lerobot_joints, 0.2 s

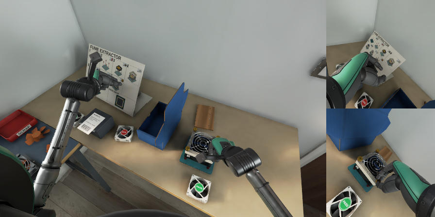R joints -1 26 -34 112 3 -63 31, 392 -98 121, 0 0 -100, 98 20 0, 5, tips 15 38 124, 24 56 125, 7 60 127, -10 40 66, -21 39 59. L joints -2 16 11 117 9 -58 73, 522 334 306, 65 -41 -64, -54 -84 0, 8, tips 15 -31 124, 15 -63 125, 7 -44 75, -10 -40 66, -21 -39 60. Torso joints 454. Base. Head 15 48. Camera 75 21 711, 65 17 -74, 26 -97 0
{"right_j1.pos": -0.6, "right_j2.pos": 25.8, "right_j3.pos": -33.7, "right_j4.pos": 112.0, "right_j5.pos": 3.3, "right_j6.pos": -63.3, "right_j7.pos": 30.8, "right_grip.pos": 6, "right_thumb_x.pos": 15.2, "right_thumb_y.pos": 37.6, "right_thumb_z.pos": 124.2, "right_index_x.pos": 23.5, "right_index_y.pos": 56.1, "right_index_z.pos": 125.1, "right_middle_x.pos": 6.8, "right_middle_y.pos": 59.8, "right_middle_z.pos": 126.6, "right_ring_x.pos": -9.6, "right_ring_y.pos": 40.2, "right_ring_z.pos": 65.9, "right_little_x.pos": -21.4, "right_little_y.pos": 38.9, "right_little_z.pos": 59.2, "left_j1.pos": -2.4, "left_j2.pos": 15.8, "left_j3.pos": 11.4, "left_j4.pos": 116.8, "left_j5.pos": 8.8, "left_j6.pos": -57.9, "left_j7.pos": 72.7, "left_grip.pos": 8, "left_thumb_x.pos": 14.9, "left_thumb_y.pos": -30.9, "left_thumb_z.pos": 124.5, "left_index_x.pos": 15.2, "left_index_y.pos": -63.1, "left_index_z.pos": 125.2, "left_middle_x.pos": 6.6, "left_middle_y.pos": -43.9, "left_middle_z.pos": 74.5, "left_ring_x.pos": -9.8, "left_ring_y.pos": -40.2, "left_ring_z.pos": 66.1, "left_little_x.pos": -21.0, "left_little_y.pos": -38.8, "left_little_z.pos": 59.9, "t1.pos": 453.9, "forward.pos": 0.0, "left.pos": 0.0, "turn_left.pos": 0.0, "pan.pos": 14.9, "tilt.pos": 48.0}

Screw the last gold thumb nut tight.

{"right_j1.pos": -2.3, "right_j2.pos": 12.0, "right_j3.pos": -33.7, "right_j4.pos": 107.8, "right_j5.pos": -21.7, "right_j6.pos": -78.7, "right_j7.pos": 57.5, "right_grip.pos": 5, "right_thumb_x.pos": 15.2, "right_thumb_y.pos": 37.5, "right_thumb_z.pos": 123.9, "right_index_x.pos": 23.6, "right_index_y.pos": 56.7, "right_index_z.pos": 125.4, "right_middle_x.pos": 6.7, "right_middle_y.pos": 57.7, "right_middle_z.pos": 126.4, "right_ring_x.pos": -9.6, "right_ring_y.pos": 40.2, "right_ring_z.pos": 66.0, "right_little_x.pos": -21.2, "right_little_y.pos": 38.9, "right_little_z.pos": 59.3, "left_j1.pos": -2.2, "left_j2.pos": 15.8, "left_j3.pos": 11.3, "left_j4.pos": 116.6, "left_j5.pos": 8.7, "left_j6.pos": -58.0, "left_j7.pos": 72.7, "left_grip.pos": 8, "left_thumb_x.pos": 15.2, "left_thumb_y.pos": -30.4, "left_thumb_z.pos": 124.1, "left_index_x.pos": 15.7, "left_index_y.pos": -62.5, "left_index_z.pos": 125.3, "left_middle_x.pos": 6.5, "left_middle_y.pos": -43.9, "left_middle_z.pos": 74.6, "left_ring_x.pos": -9.9, "left_ring_y.pos": -40.3, "left_ring_z.pos": 65.4, "left_little_x.pos": -20.8, "left_little_y.pos": -39.1, "left_little_z.pos": 59.0, "t1.pos": 453.9, "forward.pos": 0.0, "left.pos": -0.1, "turn_left.pos": 0.0, "pan.pos": 14.8, "tilt.pos": 48.0}
